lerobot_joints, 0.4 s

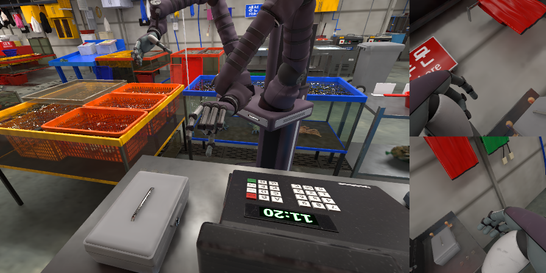R joints 0 3 2 104 44 38 -4, 566 -110 364, -1 87 -50, 99 -6 -12, 114, tips 15 -24 137, 21 109 141, 4 109 141, -13 110 136, -28 111 118. L joints 0 23 -3 125 26 -69 -38, 644 383 202, 65 45 -61, -59 -20 -78, 64, tips 15 13 139, 15 -97 140, 7 -35 80, -9 -32 70, -22 -32 63. Torso joints 534. Camera 857 772 476, -44 -75 -49, -85 52 -4
{"right_j1.pos": -0.2, "right_j2.pos": 3.5, "right_j3.pos": 2.3, "right_j4.pos": 104.4, "right_j5.pos": 43.8, "right_j6.pos": 38.1, "right_j7.pos": -3.6, "right_grip.pos": 100, "right_thumb_x.pos": 15.1, "right_thumb_y.pos": -24.4, "right_thumb_z.pos": 137.4, "right_index_x.pos": 21.1, "right_index_y.pos": 109.2, "right_index_z.pos": 140.6, "right_middle_x.pos": 3.9, "right_middle_y.pos": 109.5, "right_middle_z.pos": 140.5, "right_ring_x.pos": -12.6, "right_ring_y.pos": 110.0, "right_ring_z.pos": 135.9, "right_little_x.pos": -28.1, "right_little_y.pos": 111.1, "right_little_z.pos": 118.2, "left_j1.pos": 0.2, "left_j2.pos": 23.1, "left_j3.pos": -3.4, "left_j4.pos": 124.6, "left_j5.pos": 25.9, "left_j6.pos": -68.6, "left_j7.pos": -37.7, "left_grip.pos": 56, "left_thumb_x.pos": 15.0, "left_thumb_y.pos": 13.3, "left_thumb_z.pos": 139.4, "left_index_x.pos": 14.6, "left_index_y.pos": -97.4, "left_index_z.pos": 140.3, "left_middle_x.pos": 6.6, "left_middle_y.pos": -34.9, "left_middle_z.pos": 79.7, "left_ring_x.pos": -8.7, "left_ring_y.pos": -32.2, "left_ring_z.pos": 69.9, "left_little_x.pos": -22.3, "left_little_y.pos": -31.6, "left_little_z.pos": 62.5, "t1.pos": 533.7}

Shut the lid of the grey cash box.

{"done": true}
